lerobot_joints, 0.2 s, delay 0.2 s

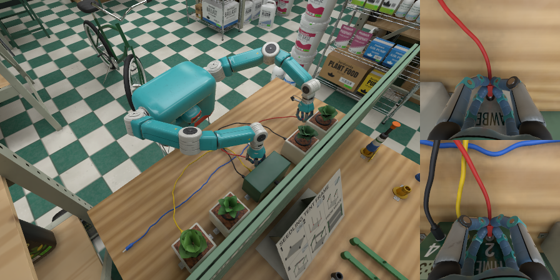R joints 110 13 -92 55 105 -78 23, 543 43 876, 13 -2 -99, 76 65 9, 12, tips 0 -11 121, 10 0 120, 0 14 122, -15 0 122. L joints 100 75 -106 74 112 -67 -36, 571 466 876, 16 -2 -99, -64 76 -12, 11, tips 0 10 122, 10 0 122, 0 -14 123, -15 0 123. Torso joints 324. Base. Camera 770 -479 1791, -43 41 -80, 72 69 -3
{"right_j1.pos": 109.6, "right_j2.pos": 12.5, "right_j3.pos": -91.6, "right_j4.pos": 55.3, "right_j5.pos": 104.7, "right_j6.pos": -78.3, "right_j7.pos": 22.7, "right_grip.pos": 9, "right_thumb_x.pos": 0.0, "right_thumb_y.pos": -11.2, "right_thumb_z.pos": 120.6, "right_index_x.pos": 10.1, "right_index_y.pos": 0.0, "right_index_z.pos": 120.0, "right_middle_x.pos": 0.0, "right_middle_y.pos": 14.1, "right_middle_z.pos": 121.9, "right_ring_x.pos": -14.8, "right_ring_y.pos": 0.0, "right_ring_z.pos": 122.2, "left_j1.pos": 100.4, "left_j2.pos": 75.0, "left_j3.pos": -105.9, "left_j4.pos": 73.5, "left_j5.pos": 111.9, "left_j6.pos": -66.9, "left_j7.pos": -36.2, "left_grip.pos": 8, "left_thumb_x.pos": 0.0, "left_thumb_y.pos": 10.2, "left_thumb_z.pos": 122.3, "left_index_x.pos": 10.1, "left_index_y.pos": 0.0, "left_index_z.pos": 122.2, "left_middle_x.pos": 0.0, "left_middle_y.pos": -13.8, "left_middle_z.pos": 122.8, "left_ring_x.pos": -14.5, "left_ring_y.pos": 0.0, "left_ring_z.pos": 122.8, "t1.pos": 323.6, "forward.pos": 0.0, "left.pos": 0.0, "turn_left.pos": 0.0}

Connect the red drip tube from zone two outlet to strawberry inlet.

{"right_j1.pos": 109.4, "right_j2.pos": 11.7, "right_j3.pos": -91.5, "right_j4.pos": 52.9, "right_j5.pos": 104.4, "right_j6.pos": -78.4, "right_j7.pos": 21.3, "right_grip.pos": 0, "right_thumb_x.pos": 0.0, "right_thumb_y.pos": 8.9, "right_thumb_z.pos": 106.6, "right_index_x.pos": -18.0, "right_index_y.pos": 0.0, "right_index_z.pos": 97.9, "right_middle_x.pos": 0.0, "right_middle_y.pos": -17.9, "right_middle_z.pos": 97.0, "right_ring_x.pos": 18.1, "right_ring_y.pos": 0.0, "right_ring_z.pos": 96.2, "left_j1.pos": 100.0, "left_j2.pos": 73.8, "left_j3.pos": -105.5, "left_j4.pos": 71.6, "left_j5.pos": 112.2, "left_j6.pos": -66.8, "left_j7.pos": -37.0, "left_grip.pos": 0, "left_thumb_x.pos": 0.0, "left_thumb_y.pos": -13.7, "left_thumb_z.pos": 105.3, "left_index_x.pos": -22.6, "left_index_y.pos": 0.0, "left_index_z.pos": 94.4, "left_middle_x.pos": 0.0, "left_middle_y.pos": 20.7, "left_middle_z.pos": 94.6, "left_ring_x.pos": 20.0, "left_ring_y.pos": 0.0, "left_ring_z.pos": 95.7, "t1.pos": 323.6, "forward.pos": 0.0, "left.pos": 0.0, "turn_left.pos": 0.0}
